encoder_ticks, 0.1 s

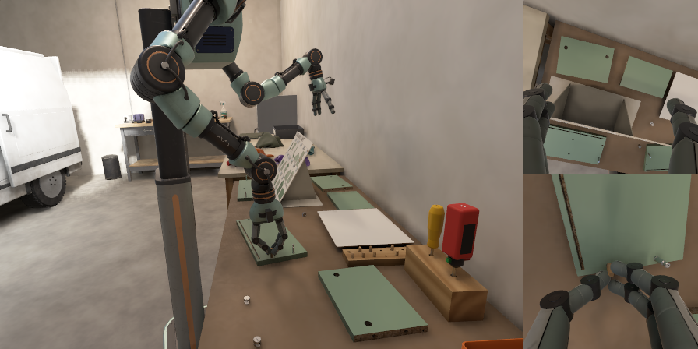R joints -47 24 97 23 -43 9, 121 -362 46, 10 2 -99, 99 -12 10, 0, tips 0 -9 145, 12 8 147, -12 4 145. L joints 27 -10 95 -4 -110 90, 575 160 374, 21 -9 -97, -3 -100 9, 126, tips 0 75 145, 12 -74 147, -12 -74 147. Torso joints 938. Base. Camera -124 -1085 458, 29 92 -25, 95 -31 -4
1510,2325,3150,2311,1559,2154,0,0,-9,145,12,8,147,-12,4,145,2356,1936,3128,1998,801,3075,126,0,75,145,12,-74,147,-12,-74,147,938,0,0,2048

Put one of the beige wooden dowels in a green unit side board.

1513,2327,3146,2314,1560,2152,0,0,-5,144,12,2,145,-12,3,145,2357,1936,3128,1998,801,3075,126,0,75,145,12,-74,147,-12,-74,147,938,0,0,2048
